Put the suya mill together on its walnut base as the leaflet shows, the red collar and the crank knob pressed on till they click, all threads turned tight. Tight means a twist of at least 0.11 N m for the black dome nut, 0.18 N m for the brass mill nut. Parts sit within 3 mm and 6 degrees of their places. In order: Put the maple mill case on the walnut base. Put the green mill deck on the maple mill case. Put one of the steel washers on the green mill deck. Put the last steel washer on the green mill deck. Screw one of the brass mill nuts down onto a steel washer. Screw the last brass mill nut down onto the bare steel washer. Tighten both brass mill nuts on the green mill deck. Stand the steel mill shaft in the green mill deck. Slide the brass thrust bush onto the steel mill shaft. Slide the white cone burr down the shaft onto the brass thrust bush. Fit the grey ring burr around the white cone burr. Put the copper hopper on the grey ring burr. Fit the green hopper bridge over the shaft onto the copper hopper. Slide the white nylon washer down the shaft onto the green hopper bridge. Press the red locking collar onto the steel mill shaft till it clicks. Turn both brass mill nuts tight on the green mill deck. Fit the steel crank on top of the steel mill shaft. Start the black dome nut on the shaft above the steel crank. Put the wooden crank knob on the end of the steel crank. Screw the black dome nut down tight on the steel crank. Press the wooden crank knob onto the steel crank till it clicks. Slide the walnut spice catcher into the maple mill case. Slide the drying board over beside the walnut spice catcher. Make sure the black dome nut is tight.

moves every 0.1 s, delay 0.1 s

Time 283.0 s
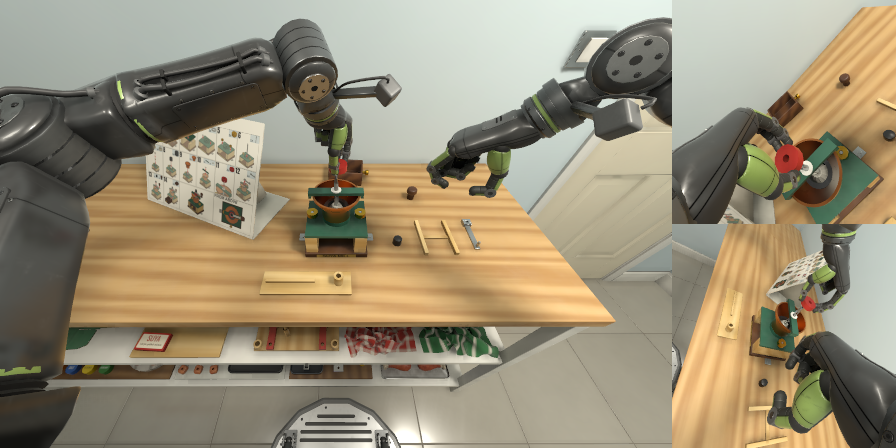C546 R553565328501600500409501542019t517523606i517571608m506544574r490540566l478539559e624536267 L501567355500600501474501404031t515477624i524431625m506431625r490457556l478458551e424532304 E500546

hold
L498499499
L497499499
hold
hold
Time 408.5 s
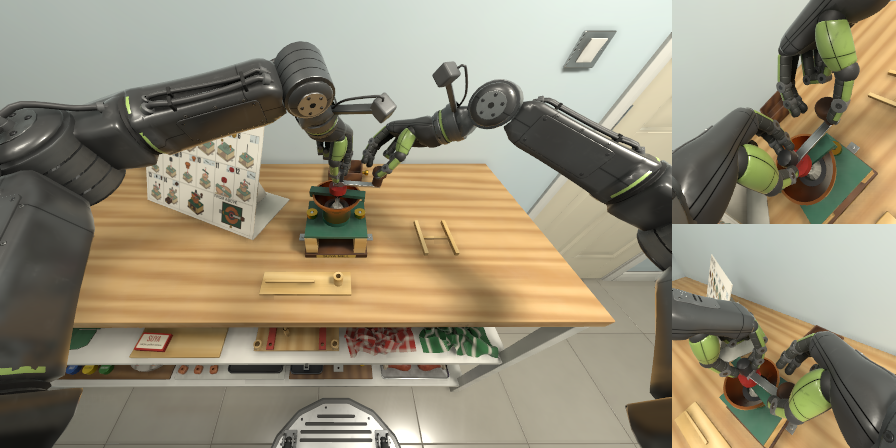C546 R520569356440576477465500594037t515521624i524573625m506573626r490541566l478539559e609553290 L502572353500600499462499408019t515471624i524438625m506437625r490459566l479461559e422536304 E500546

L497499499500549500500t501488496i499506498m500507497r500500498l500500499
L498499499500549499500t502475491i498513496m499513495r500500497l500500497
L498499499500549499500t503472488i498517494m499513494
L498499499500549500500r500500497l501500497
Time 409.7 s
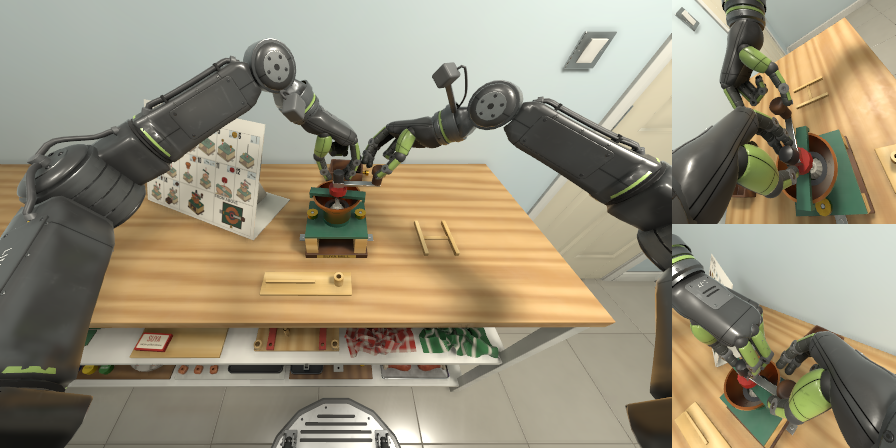C546 R520569356440577477465500594037t515521624i524573625m506573626r490541566l478539559e609553290 L501572353499600499407499464027t516473624i524431625m506433624r491460564l479461558e422547306 E500546

L502498499500452500500t500502501l500500501
L502499499500451500500t500496501i500505500m500504501l500500501
L501499499500449500500l500500501
L501498499501456499500t500495500i500506500m500505500e522481502
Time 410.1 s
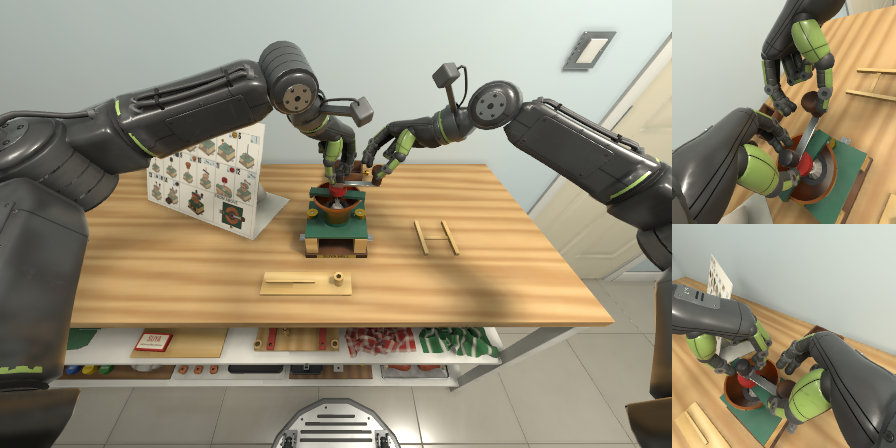C546 R520570356440576477465500594037t515521624i524573625m506573626r490541566l478539559e609553290 L501572353499600499455499411026t515474625i524433626m506433626r491460566l479461559e419538304 E500546

L501498499501474499500t500497499i500502499m500502499
L499499499500498500500t501486496i499507498m500507497r500500498l500500499
L498499499499527500500t503473490i498513496m500513495r500500497l500500497
L497499499499545500500t503469487i498515495m500515493
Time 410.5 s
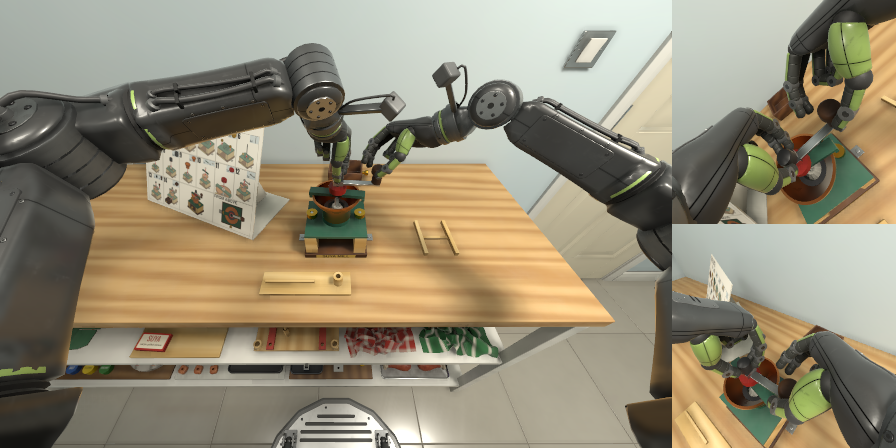C546 R520569356440576477465500594037t515521624i524573625m506573626r490541566l478539559e608553290 L502572353500600499476499403016t516468624i524438625m506437625r491460565l479461559e424533304 E500546

L497499499500549500500m499515493r499500497l501499497
L498499498500549499500t502468485i497516494m499517492r499500497
L498499498499548499500t502470486i497515494r500500497l501499498
L498500499499548500500t501475489i497513495m500515493r500500497l500500498e515514507
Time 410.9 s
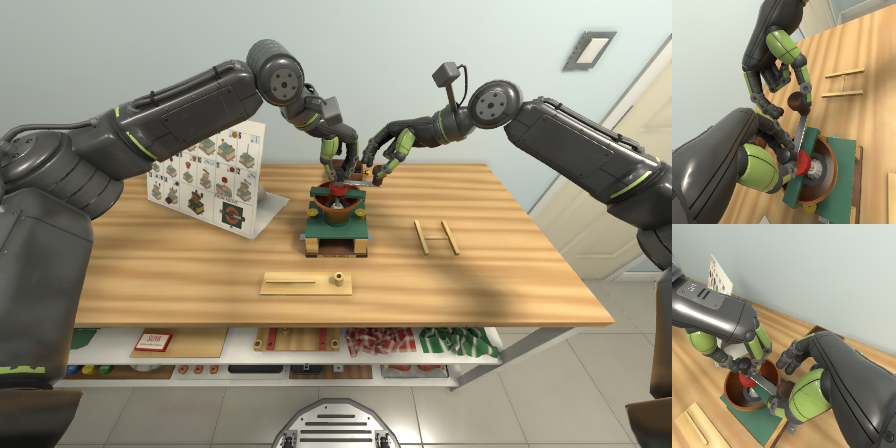C546 R520569356440576477465500594037t515521624i524573625m506573626r490541566l478539559e609553290 L501572353500600499417499444013t517466623i524439625m505437625r490460561l479460555e418542304 E500546

L499500499500550500500t500478491i498512496m500512495l500500498
L499500499500549499500t500484495i498508498m500509497
L499500499500535499500t500495498i500503499m500503499r500500501l500500501
Lt500501500i500499500m500499500
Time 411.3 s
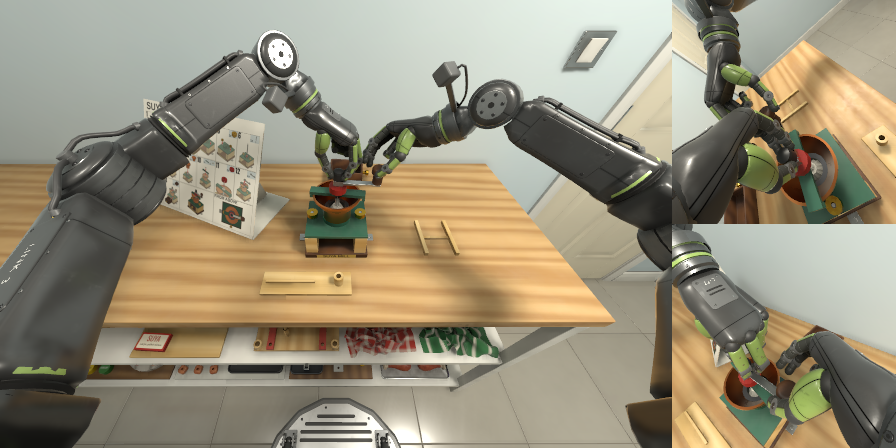C546 R520569356440576477465500594037t515521624i524573625m506573626r490541566l478539559e609553290 L501572354500600499401500511014t517466623i524438625m505437625r490460559l479460553e428547308 E500546

L498500498501484501500t500503500i500497500m500497500
L498499498501460501500t500504500i500495500m500495500e467496492
L498499498501451500500t499507500i500494500m501494500r500500502l500500502
L500498499501451499500t499506501i500495500m501495500
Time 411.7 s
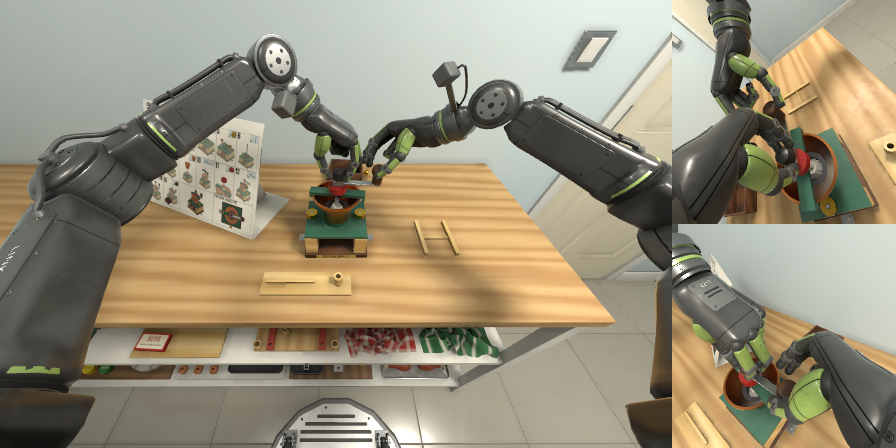C546 R520569356440576477465500594037t515521624i524573625m506573626r490541566l478539559e609553290 L501572353498600499402498479023t517470623i524433625m505432625r490460560l478460554e424547307 E500546

L502498499500452499500t499504501m501499500r500500502
L502498499500453500500i499500500r500500502l500500502e499476495
L502498499500452500500r500500502
L501498499500449500500t499500500r500500502l500500502
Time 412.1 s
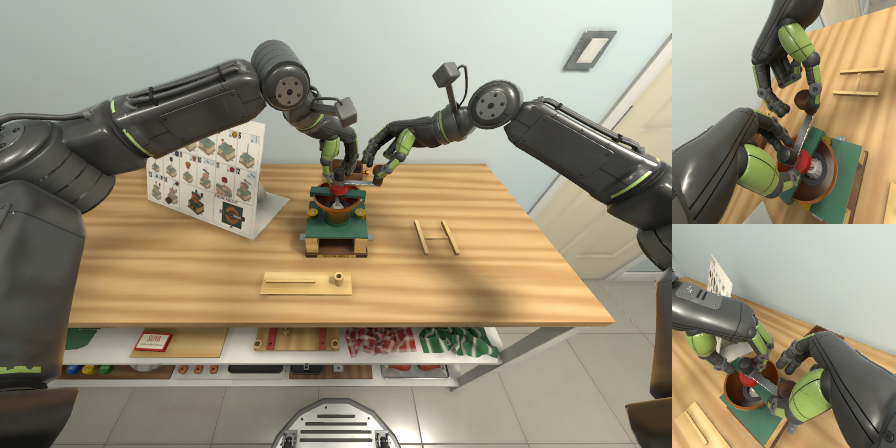C546 R520569356440576477465501594037t515521624i524573625m506573626r490541566l478539559e609553290 L501572353499600499441499419031t516476624i524430625m506430625r490460563l478460557e418539303 E500546

L501498499501455499500r500500502
L500498499501474499500r500500502
L499499499500492500500l501501501
Ll501501501
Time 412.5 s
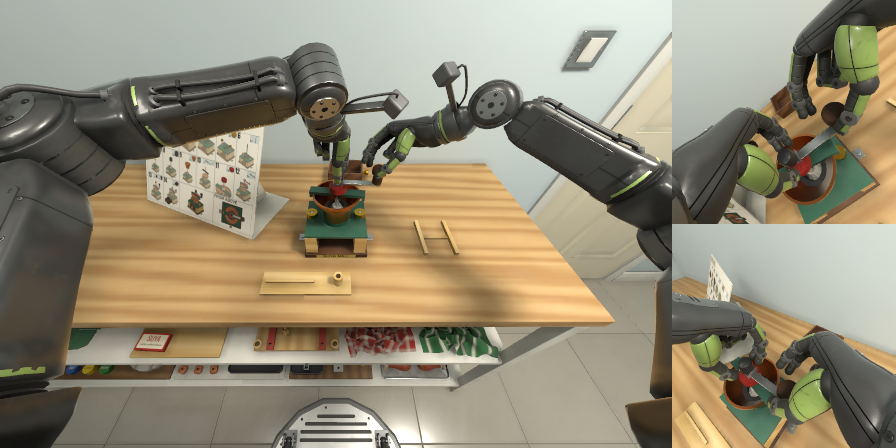C546 R520569356440576477465500594037t515521624i524573625m506573626r490541566l478539559e609553290 L502572354501600500488500401030t515476624i523431625m506430625r490460566l478460559e425532304 E500546

L499499498
Lt500495500i500504500m500505500
L501499498500501500500
L501499499500502500500t500495500i500504500m500505500
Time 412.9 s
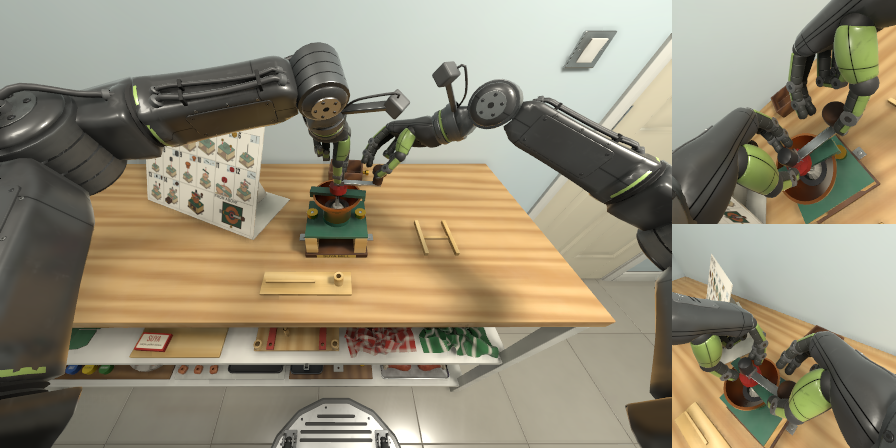C546 R520569356440576477465500594037t515521624i524573625m506573626r490541566l478539559e609553290 L502572353501600500488500401025t515473624i523433625m506433625r490460566l479461559e426531304 E500546

L500500499500503500500t500496500i500504500m500504500
L499500499500503500500t500499500i500499500m500501500
L498499498500503500500t501489497i500504499m500505498r500500498l500500499
L497499498500508500500t502479492i499508497m500509495r500500497l500500497
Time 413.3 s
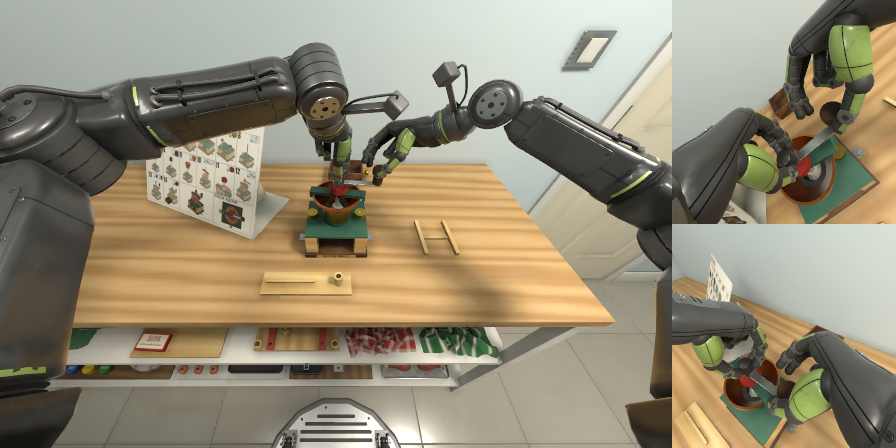C546 R520569356440576477465500594037t515521624i524573625m506573626r490541566l478539559e609553290 L502572353500600500484500401019t515470625i523436625m506436625r490460566l479461559e426532304 E500546

L497500498499527500500t502475489i498511496m499513494r500500497e484509498
L497499499499543500500t502478491r500500497l501499497
L497499499500547499500t501475490i498512496m500515494r500500497
L497499499500547499500t501471487i498515495m500517493r500500497l501499498
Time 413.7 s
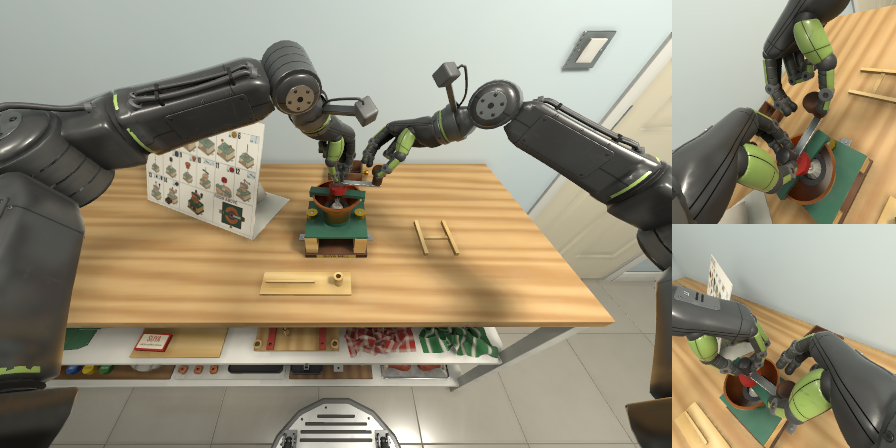C546 R520569356440576477465500594037t515521624i524573625m506573626r490541566l478539559e609553290 L501572353499600499442499418014t518466623i523437624m505436624r490460562l479460556e420536303 E500546

L497499499500546499500t500468484i498517494m500518492r500500497l500500498
L498499499500546499500t500469485i499516494m499517492l500500498
L499500499500548500500t499471487i499514495m500516493r500499497l500500498
L499500499500549500500t499476490i499512496m500514494e536505511
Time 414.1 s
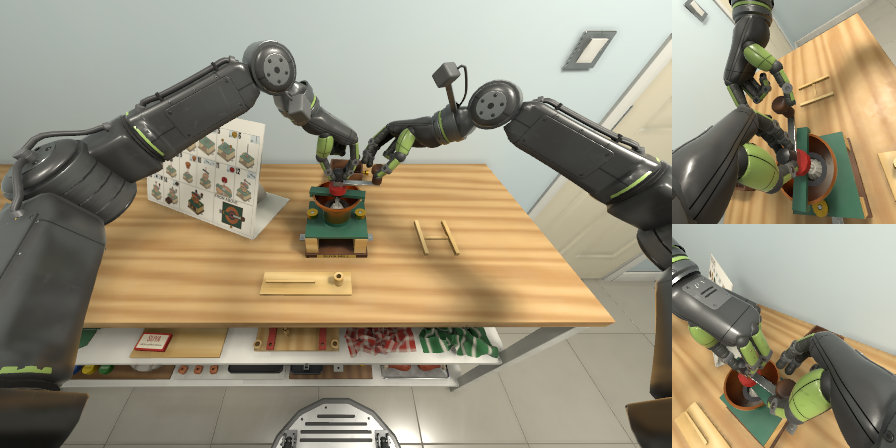C546 R520569356440576477465500594037t515521624i524573625m506573626r490541566l478539559e609553290 L501572353499600499403499474013t518466623i524438624m505437625r490460559l479460553e420545305 E500546

L499499499500537500500t499490497i498505499m500506498r499500500
L499499499501518500500t500501500i499499500m499500500r500501502l500500501
L498500498501490500500t500503500i499497500m500498500
L498500498500463501500t500504500i500495500m500496500
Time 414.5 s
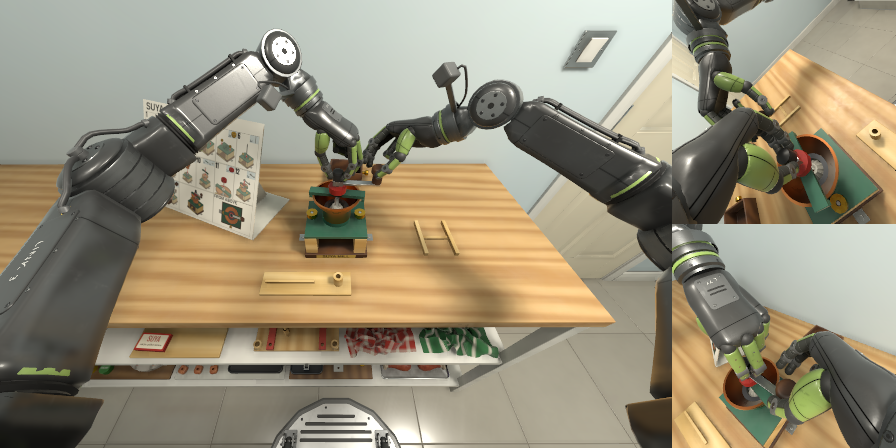C547 R520569356440576477465500594037t515521624i524573625m506573626r490541566l478539559e609553290 L501572353499600500401499515017t518468624i523437625m506436625r490460559l479460553e431546308 E500546

L498499498500451500500t499507500i500493500m500495499r500500502l500500502
L500498498501451500500t498506501m500495500r500499504e476482490
L501498499501452500500i500499500m500497500
L502498499501452499500i500500501m500500501r500499503l500500502
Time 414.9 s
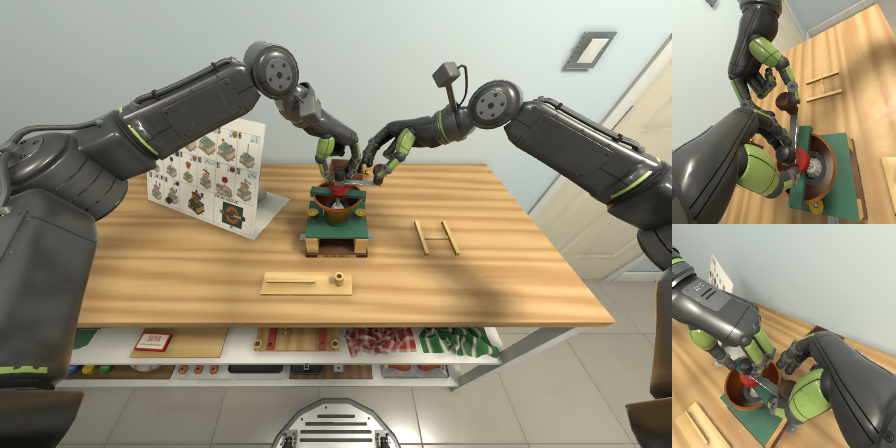C546 R520569356440577477465500594037t515521624i524573625m506573626r490541566l478539559e609553290 L501572353499600499415498448030t516475624i523430625m506430625r491460562l478460555e419543305 E500546

L502498499500452499500t499494500i501508501m500504500r500500504l501501505
L501498499500451500500i501504500m500505500
L501498499500456500500t499494500i500506500m500505500
L500498499501472500500i499500500m500505500e517487501
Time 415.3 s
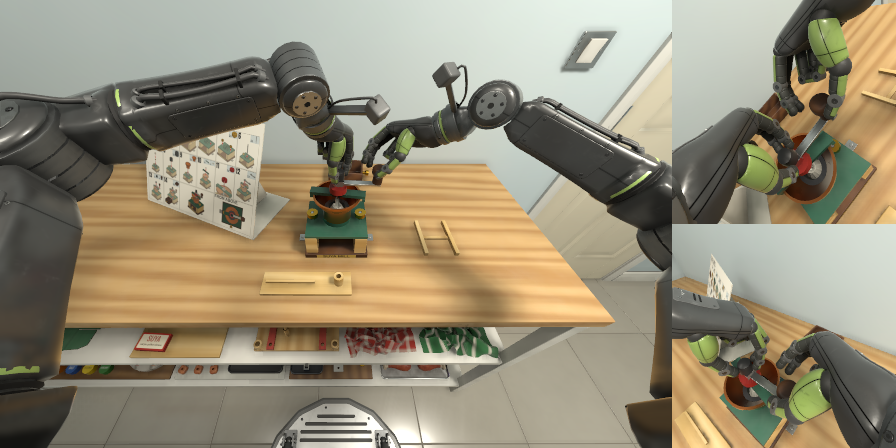C546 R520569356440576477465500594037t515521624i524573625m506573626r490541566l478539559e609553290 L502572353500600499471499404021t515470624i524435625m506433625r491460566l479461560e421533303 E500546

L499499499500496500500t500497499i499502499m500501499
L498500499499525500500t502484495i499508497m500506497r499500497l500500498
L497500499499544499500t502481493i499510497m500508496
L497499499500548499500t502478492i499511497m500510496r500500497l500500497
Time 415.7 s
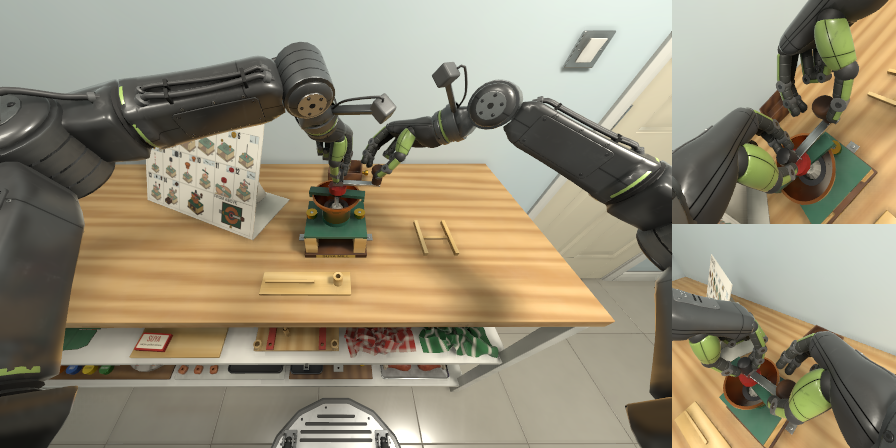C546 R520569356440576477465500594037t515521624i524573625m506573626r490541566l478539559e609553290 L501572353500600499461499408016t516467624i524437625m506436624r490460565l479461559e422532303 E500546

L498499499500547499500t502474489i498514495m500513495r500500497
L499499498500546500500t503472487i497516494m499515494r500500497l501500498e501519504
L498499499500546500500t503471486r500500497l501499498
L498499499500547499500t502473488i498515495m499514494r500500497l501499498
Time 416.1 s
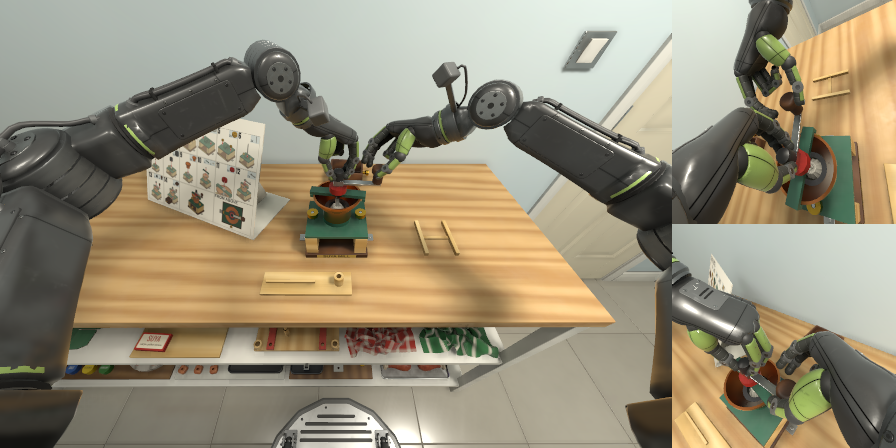C546 R520569356440576477465500594037t515521624i524573625m506573626r490541566l478539559e609553290 L501572353499600499411499455014t516466623i523438625m506436624r490460561l479460556e418541304 E500546

L498499499500549499500t502475489i498514495m500513494l500500498
L499499499500539499500t501488496i499507498m500506498r500500499l500500499
L500499498501522500500t500501500i499500500m500500501r500500501l500500501
L499499498501496501500t500502500i500498500m500498500e497497499
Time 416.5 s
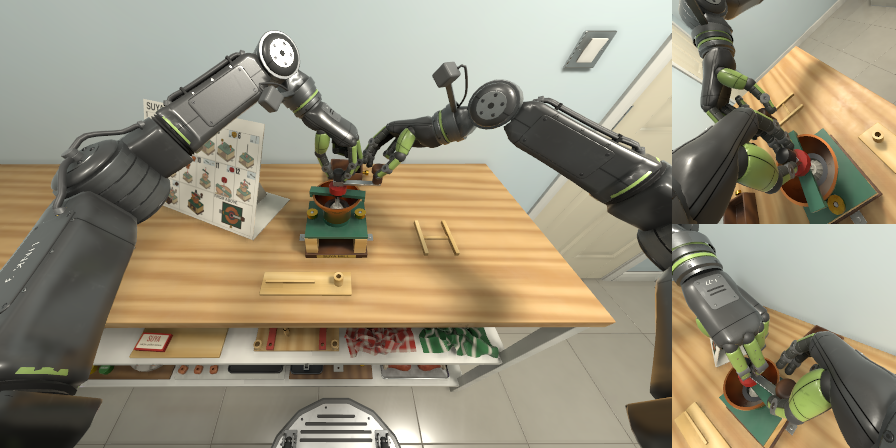C547 R520569356440576477465501594037t515521624i524573625m506573626r490541566l478539559e609553290 L501572353500600499401500515015t516467624i524437625m505436625r490460559l479460554e429547308 E500546

L498499498501468501500t500503500i500496500m500496500
L498499499501453500500t500506500i500494500m500494500r500500502l500500502
L499499499501451499500t500507500m501494500l500501503e474485490
L501499499500452500500m501497500r500500502
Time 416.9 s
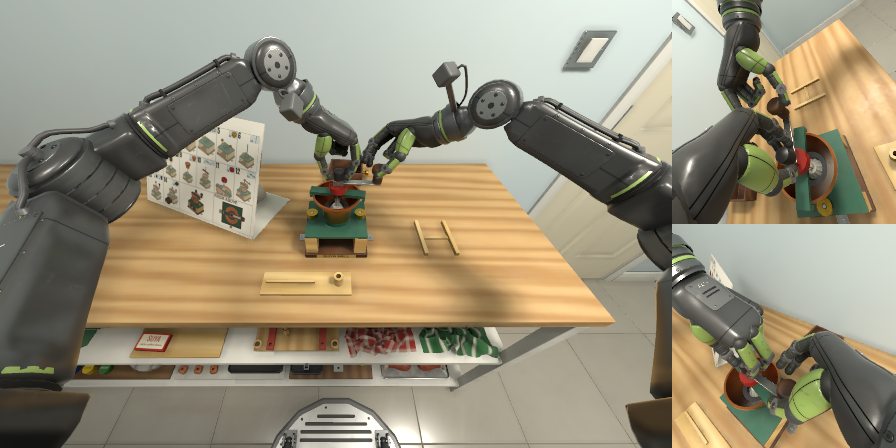C546 R520569356440576477465500594037t515521624i524573625m506573626r490541566l478539559e609553290 L501572353499600500405499468026t516472624i523432625m505430625r490460562l479460556e421545306 E500546

L501498498500453500500m501501500r500500502l500501502
L502498498500454499500t500501501r500500502l500500502
L501498499500452499500r500500502
L501498499500450500500r500500502e526475501
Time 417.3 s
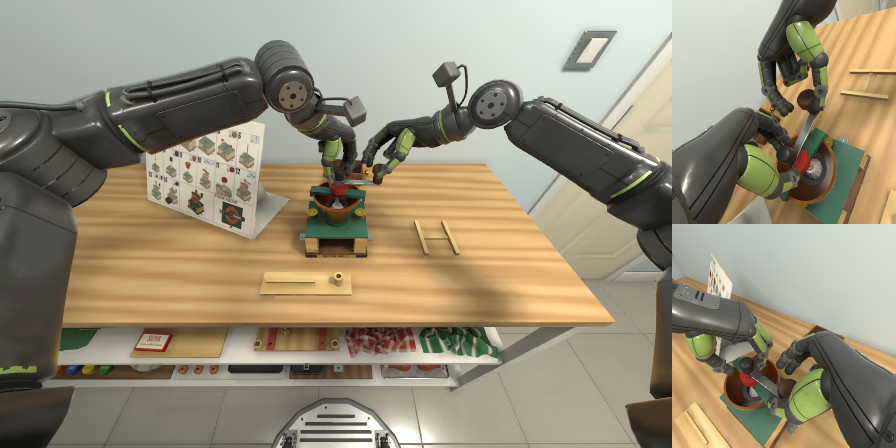C546 R520569356440576477465500594037t515521624i524573625m506573626r490541566l478539559e609553290 L501572353500600499449499414031t515476624i523430625m506430625r490460564l478461559e418535303 E500546

L501498500501464500500
L500498499501484500500
hold
hold
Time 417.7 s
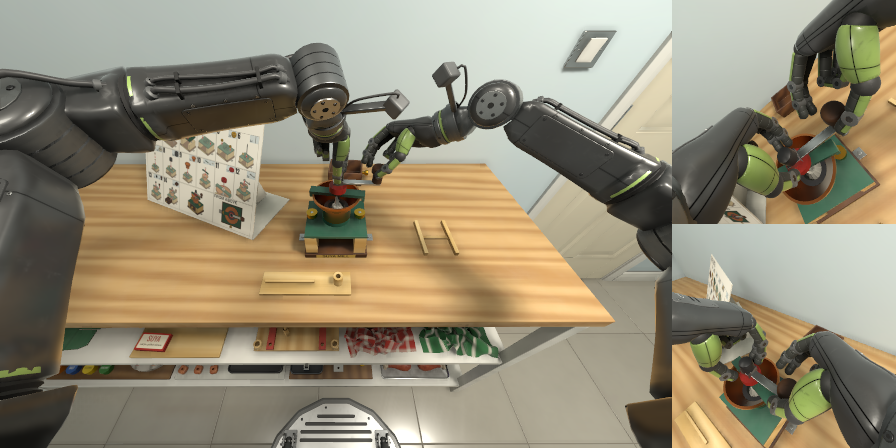C546 R520569356440576477465500594037t515521624i524573625m506573626r490541566l478539559e608553290 L501572353501600500489500401031t515476625i523430625m506430625r490460566l478461559e425528303 E500546

L499499499
hold
L501499499500501500500t500494500i500504500m500505500
L501500499500502500500
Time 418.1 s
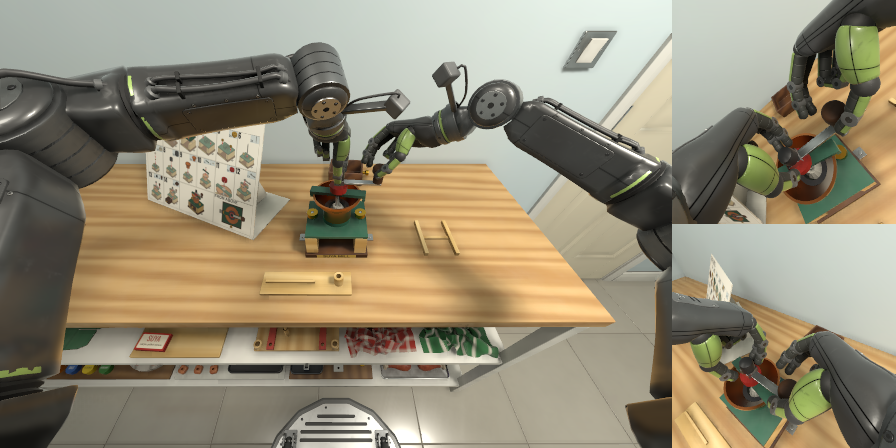C546 R520569356440576477465500594037t515521624i524573625m506573626r490541566l478539559e609553290 L502572353500600499489500401030t515476625i523431625m506430625r490460566l478461559e426528303 E500546

L501500500500502500500t500494500i500504500m500505500
L500499500500502500500i500504500m500504500
L499499499500503500500t500497499i500501500m500502500
L497499498500503500500t501482494i499507498m499508497r500499498l501500499
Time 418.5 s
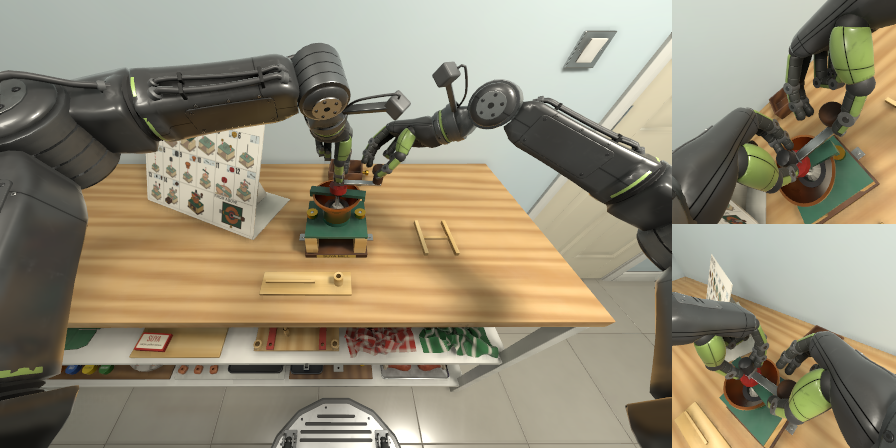C546 R520569356440576477465500594037t515521624i524573625m506573626r490541566l478539559e609553290 L502572354500600499486499401019t515470625i523436625m506436626r490460566l478461559e426529303 E500546

L497499497500508500500t503470487i498513495m499514493r500500497l501500497
L497499497500527500500t503470487i498513495m499515492
L497499498499543499500t502473488i498513495m500516492r500500497l501500497
L496499499499547499500t501474489i499512496m500515494r500500497e481521499
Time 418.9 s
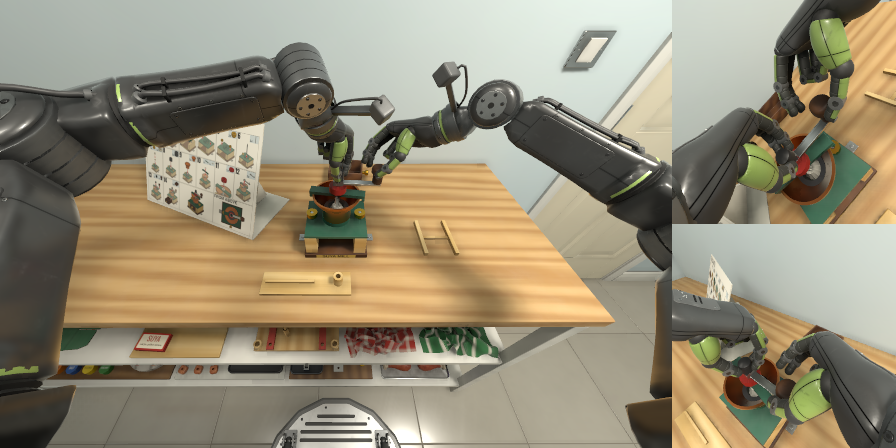C546 R520569356440576477465500594037t515521624i524573625m506573626r490541566l478539559e609553290 L502572353499600499458499409014t517466624i523438624m506437625r490460563l479461557e422531303 E500546

L497499499500547499500i499513496r500500497l500500498
L498499499500547500500t500475489i499512496m499514494r500500497l500500498
L498499499500547500500t499480492i498509497m499512495l500500498
L499499499500548499500t499483494i498507498m500510496r499499498l500499498
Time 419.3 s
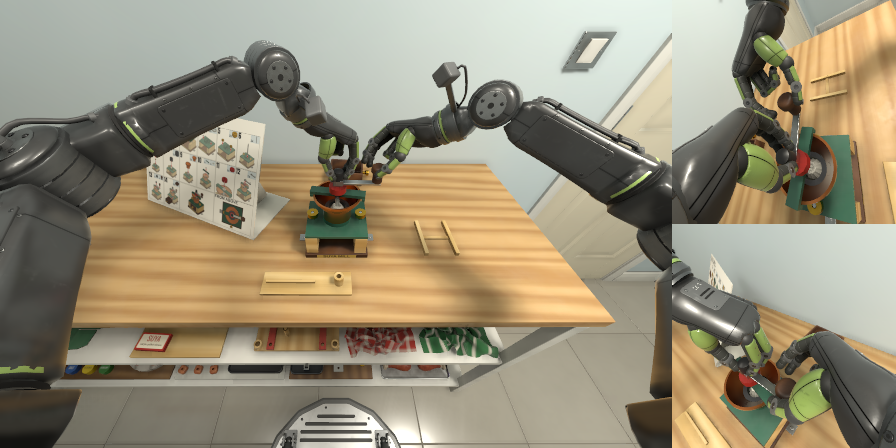C546 R520569356440576477465500594037t515521624i524573625m506573626r490541566l478539559e609553290 L501572353499600499409499458013t517466624i524438625m506436625r491460559l479461554e418541304 E500546

L499499499500549499500t499486496i499506499m500508497
L499499499500537499500t500494498i500503499m500504499r500500499l501500500
L499500498501518500500t501500500i501500500m499500500r501501501l500501501
L498500498501489501500t500502500i500497500m500497500e489496497
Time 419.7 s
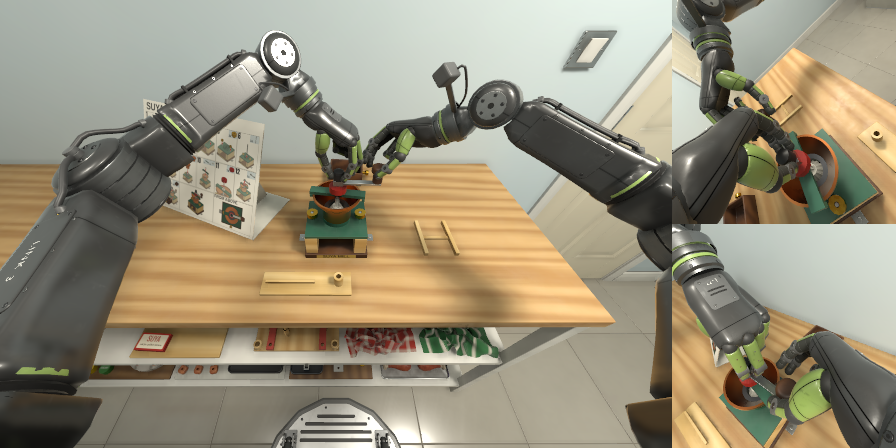C547 R520569356440576477465500594037t515521624i524573625m506573626r490541566l478539559e609553290 L501572353500600499401500516015t517467624i524438625m506436626r490460558l479460553e430546308 E500546

L498499499501463501500t500504500i500496500m500495500r500500501
L498499499501452500500t499508500i500493500m500494500r499500503l500500502
L500499498501452499500i500496500r499500503l500500503
L501498499500454499500t499504500m500498499l500500503e487477491
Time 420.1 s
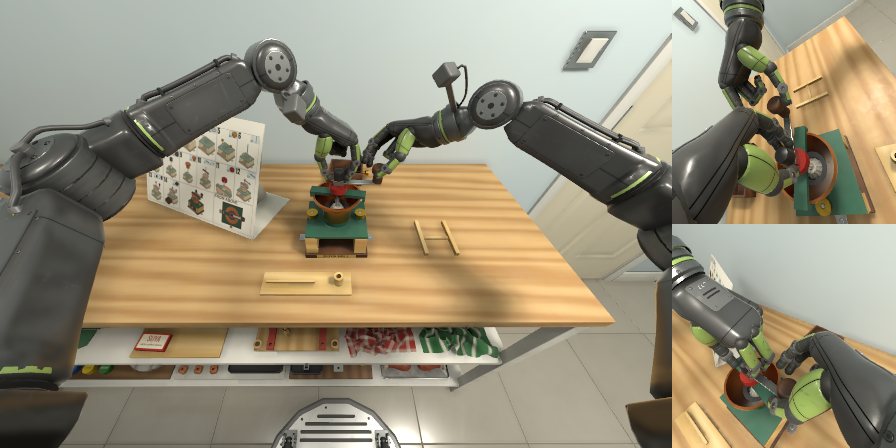C546 R520569356440576477465500594037t515521624i524573625m506573626r490541566l478539559e609553290 L501572353499600500406499465028t516473624i524432625m506430626r490460560l478461555e421543305 E500546

L501498499500454500500m501501499r500500502l500500503
L501498499500453500500t499495500i500504500m501505500r500499504l501500504
L502498499500452499500t499496500m500504500l501500503
L501498499501454499500t500496500i500504500m500504500
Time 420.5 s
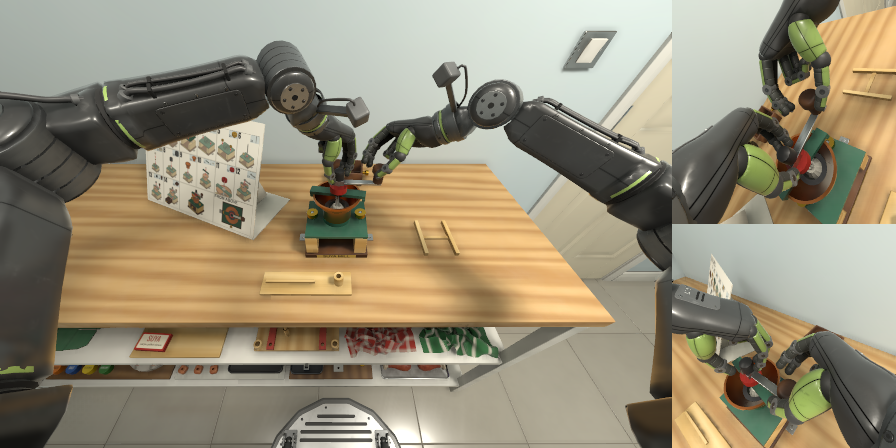C546 R520569356440576477465500594037t515521624i524573625m506573626r490541566l478539559e609553290 L501572353500600499451499413026t515473624i524433625m507432625r490460564l479461559e418533302 E500546

L500498499501469500500t500497500i500498500m500505500r500500501
L500498499500490500500t500497500
L498500499499519500500i499502500m500501500
L497500498499542500500t502483494i498511497m499507496r500500498l500500498
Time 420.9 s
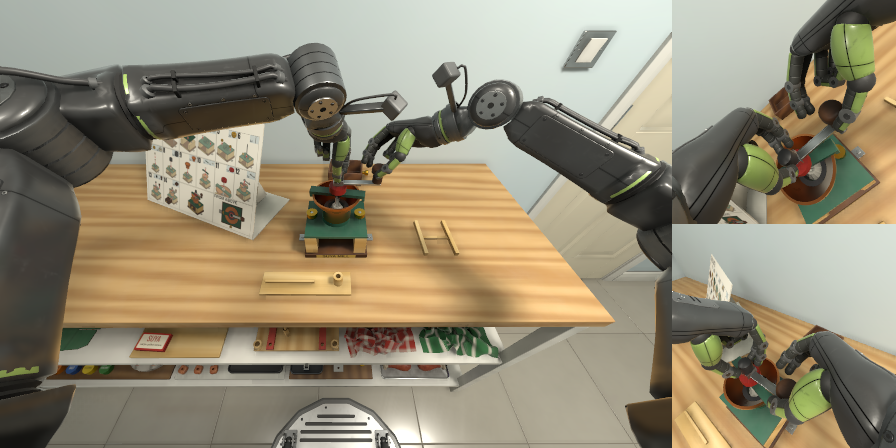C546 R520569356440576477465500594037t515521624i524573625m506573626r490541566l478539559e608553290 L502572353500600499480499402021t515470624i524433625m506436626r490460566l479461560e425528303 E500546

L497500498500548500500t503471488i498517495m499513493r500500497e480522500
L498499499500547499500t504467484i498519493m499516492r500500497l501500497
L499499499500546499500t502469485r500500497
L499499499500546500500t502469485i496519493m500517492r500500497l501499497e510528509
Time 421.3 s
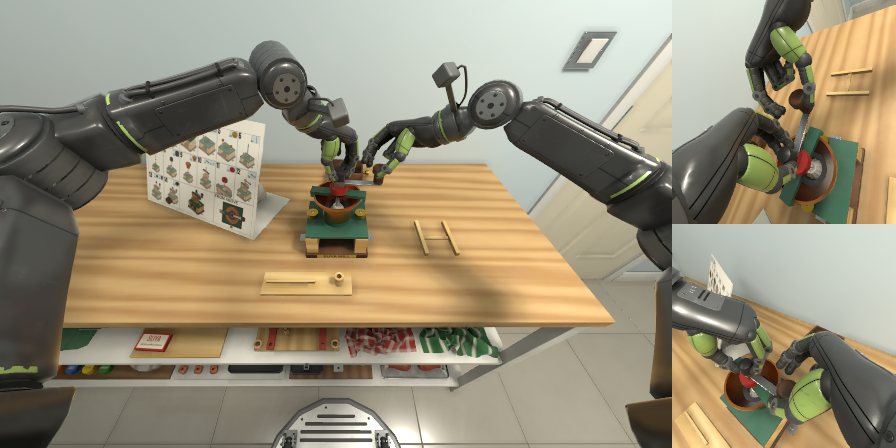C546 R520569356440577477465500594037t515521624i524573625m506573626r490541566l478539559e609553290 L501572353500600499422499438013t517465623i525437625m505437624r490460563l479461557e418537303 E500546

L498499498500547500500t501472487i496517494m501515493r500500497
L498499498500549500500t499480492i497513496m501512495r500500497l500500498
L499499498500543500500t499489497i499508498m500506498r500500499
L499499498500526499500t499499500i500502500m500501500r500500501l500500501
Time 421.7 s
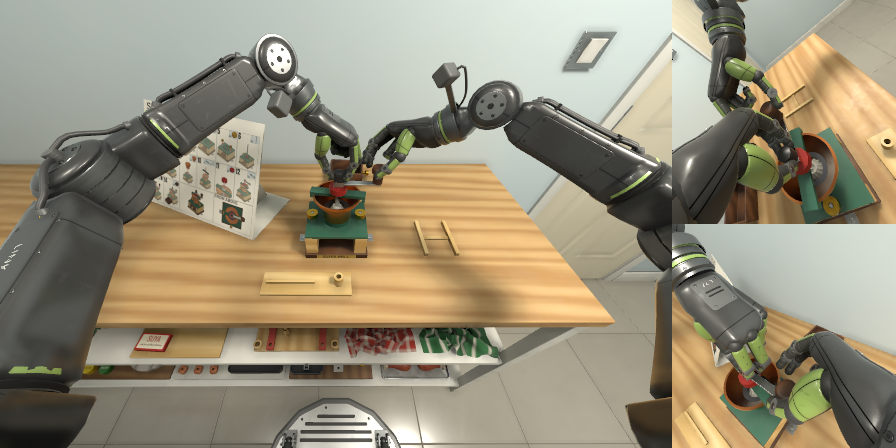C547 R520570356440576477465501594038t515520624i524573625m506573626r490541566l478539559e609553290 L501572354499600500400499503014t518465623i524436625m505437624r490460559l479460554e425546307 E500546

L499499498500508500500t498502500i500499500m500498500
Rt499502500 L499499498500497500500t498503499i500497499m500495500
Lt498504499i500496499m500494500r500500501
hold
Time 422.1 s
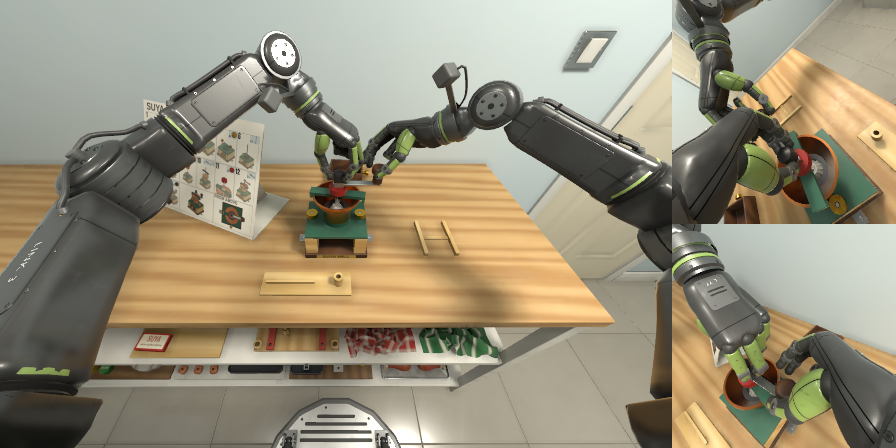C546 R520569356440576477465500594037t515521624i524573625m506573626r490541566l478539559e609553290 L501572353500600500401500514020t518469623i524434625m505434624r490460561l479460555e430547308 E500546

Lt499504500i500499500m500499500r500500501l500500501
Lt499504501m501500500r500500502l500500502
L499499499500497500500t498505502i499499501m501499501r500500503
L499499498500484500500m501498501l500500502
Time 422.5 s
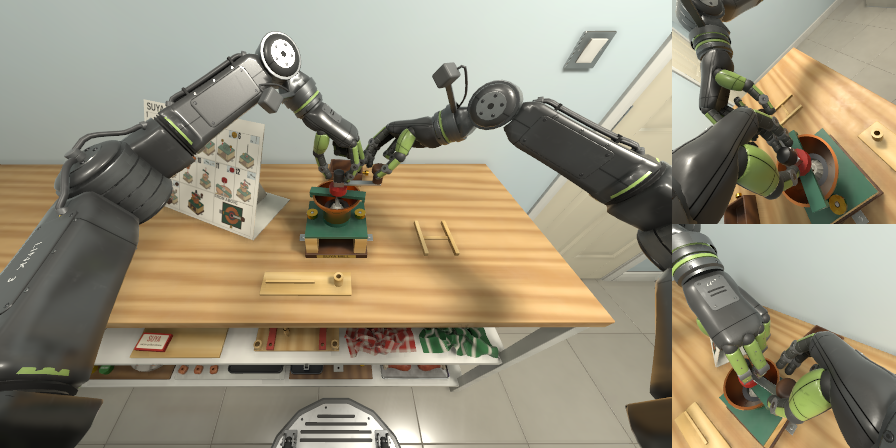C546 R520570356440576477465500594036t515521624i524573625m506573626r490541566l478539559e609553290 L501572354500600500401500513027t517473623i524432625m505432624r490460563l479460557e430547308 E500546

L499499498501471501500r500500502
L499498498501465501500r500500502
L499497498501465500500t500501500l500501501e481488493
Rt500499500 L500498499500465499500
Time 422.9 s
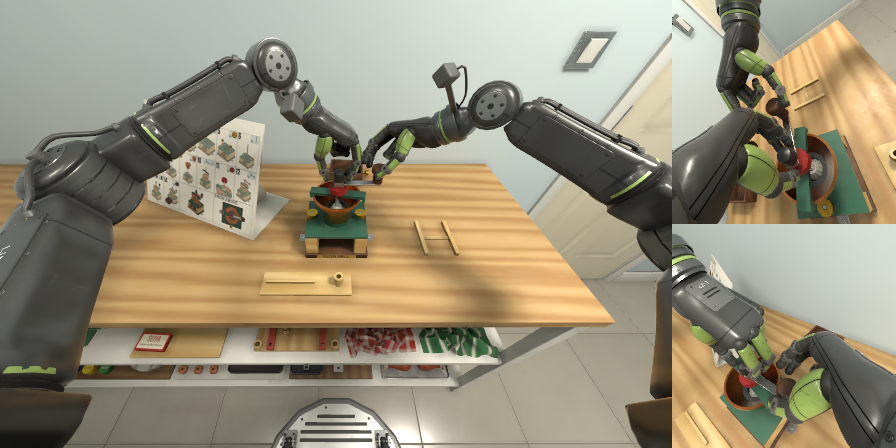C546 R520569356440576477465500594036t515521624i524573625m506573626r490541566l478539559e609553290 L501572353499600500404499471031t515476625i523430626m506430625r491460565l478460558e422546306 E500546

L501499499500468499500
L500499499500481500500
hold
L499499499500499500500
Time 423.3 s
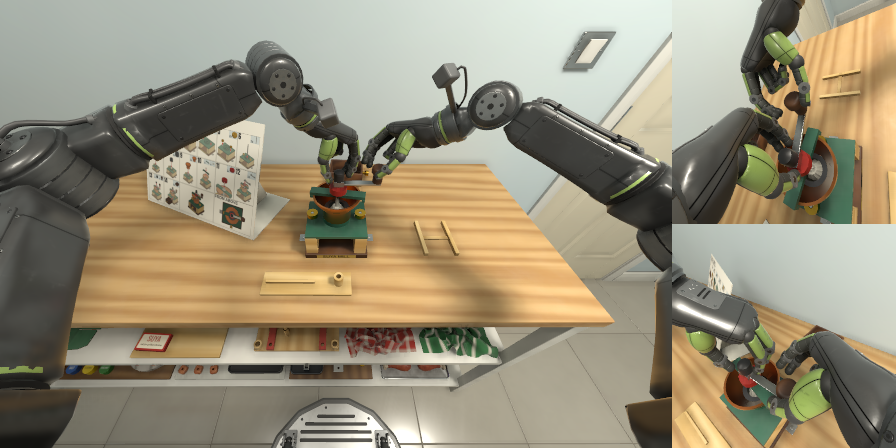C546 R520570356440576477465500594037t515520624i524573625m506573626r490541566l478539559e609553290 L501572353500600500421499439032t515477624i523430626m506430625r491460566l478461559e417541304 E500546

hold
hold
L500499497
L501499496t500495500i500506500m500505500
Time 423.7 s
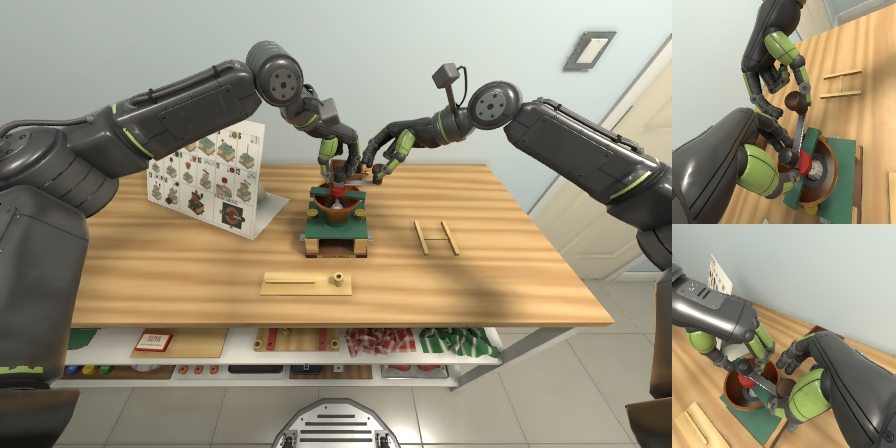C546 R520570356440576477465500594037t515520624i524573625m506573626r490541566l478539559e609553290 L501572353500600500421500438032t515477624i523430626m506430625r491460566l478461559e417541304 E500546

hold
Lt500495500i500506500m500505500
Lt500495500i500504500m500505500
Lt499500500i500501500m500501500
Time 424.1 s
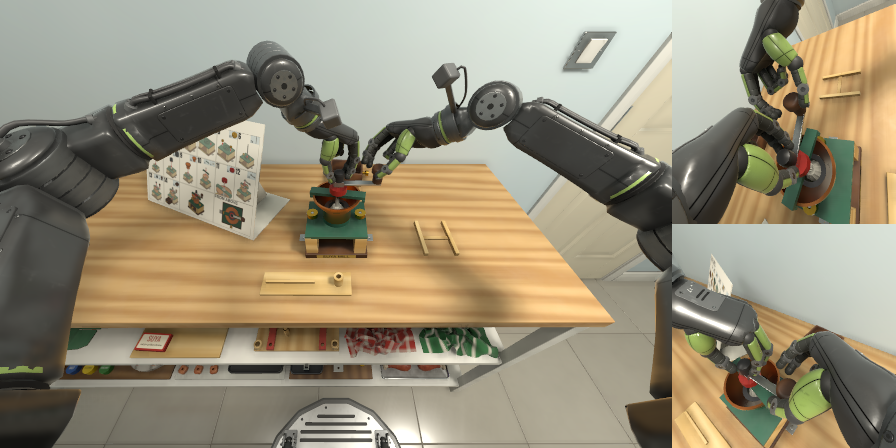C546 R520570356440576477465500594037t515520624i524573625m506573626r490541566l478539559e609553290 L502572353500600500421500438021t516472624i524437626m506435626r491460566l478461559e417541304 E500546

Lt500492497i499504498m500504498r500500499
Lt502480493i499510496m500509495r500500497l501499498
Lt503471488i498514494m499514493
Lt504468486i498516494m499516493r500500497l501499497
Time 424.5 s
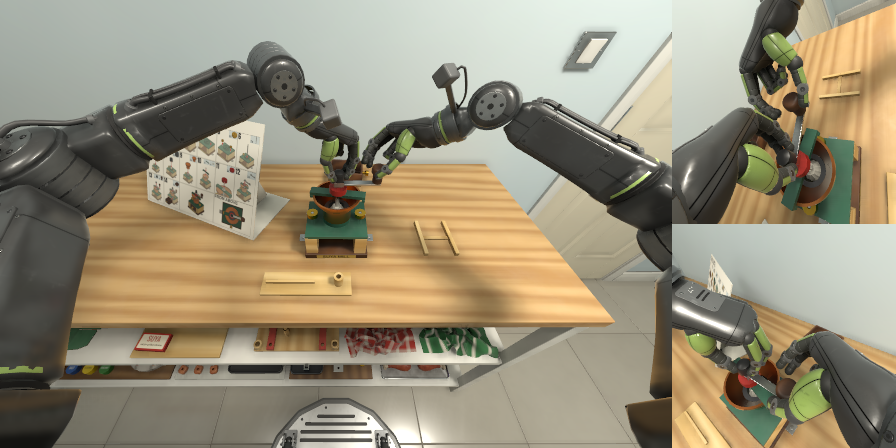C546 R520570356440576477465500594037t515520624i524573625m506573626r490541566l478539559e609553290 L502572353500600500421499439014t516468623i524440624m506437625r491460564l479460558e417541304 E500546

L498498499t504468485i497516494m499516492r500500497
L496498500500501500500t503467484i497517493m500518491l500500498
L497498500500506500500t503470486i497516494m500517492r500500497l500500498
L498498500500512500500t502473489i498515495m500515494l500500498
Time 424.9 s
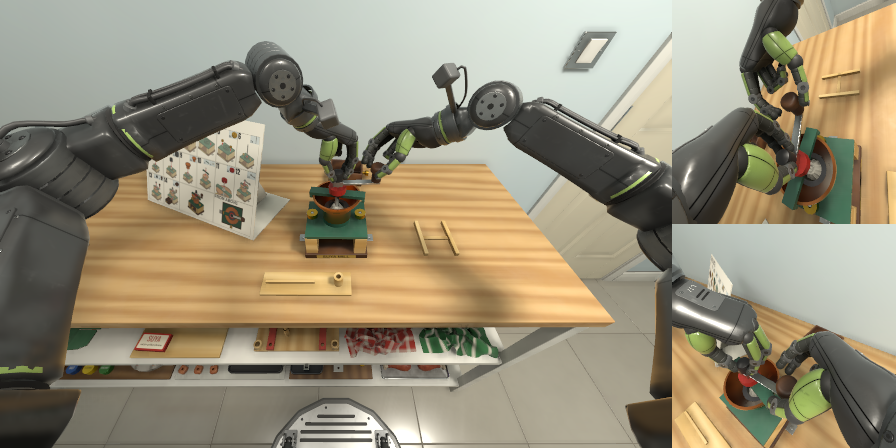C546 R520570356440576477465500594037t515520624i524573625m506573626r490541566l478539559e609553290 L501572353499600500420499440013t516467623i523440625m506437624r491460561l479460555e417541304 E500546

L499499499500515500500t502477491i498513496m500513495r499500497l500499498
Rt500501500 L499499499500515500500t500481493i498510497m500510496r499499498l500499498
L499499498500515500500t498486495i499508497m500507497l500499498e505503502
L498499498500515500500t497490497i499506498m500505498r500499499l500499498
